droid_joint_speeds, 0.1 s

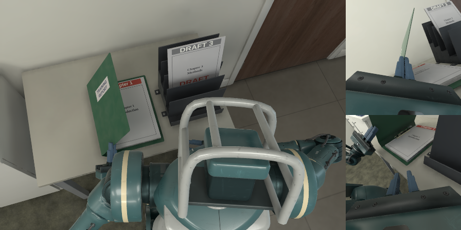R joints 39 48 -98 131 -6 -28 -133, 255 19 82, 29 82 -50, 94 -33 -1, 20. L joints -48 39 -18 104 -138 -73 -59, 248 307 116, 91 -3 41, 22 -81 -54, 1. Torso joints 402. Base. Camera -75 139 1235, 37 -5 -93, -2 -100 5

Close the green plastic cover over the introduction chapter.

[0.01, -0.01, 0.00, 0.00, 0.01, -0.01, 0.00, 0.82, -0.13, 0.13, 0.08, 0.13, -0.01, 0.20, -0.20, 0.64, -0.001, 0.000, 0.000, 0.00]
